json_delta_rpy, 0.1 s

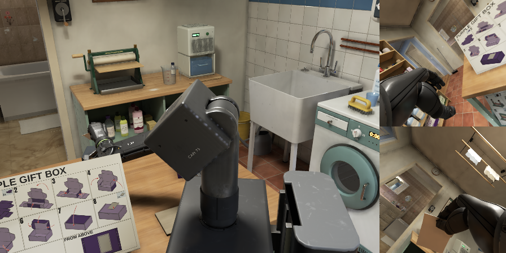R 604 -670 210, 57 -71 -41, 25 -32 91, 0, tips 13 35 104, 18 43 106, 3 45 105, -10 42 101, -24 40 91. L 505 154 193, 37 -19 -91, -81 41 -42, 48, tips 13 -9 104, 17 -70 105, 3 -70 105, -11 -71 102, -23 -72 92. Base. Camera 28 467 765, 14 -90 -41, -99 -14 -3

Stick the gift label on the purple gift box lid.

{"right": {"position": {"x": 0.3, "y": 0.4, "z": 0.1}}, "left": {"position": {"x": 0.3, "y": 0.4, "z": -0.2}, "grip": 0.59}, "base": {"forward": -5.8, "left": -3.1, "turn_left": 0.1}}
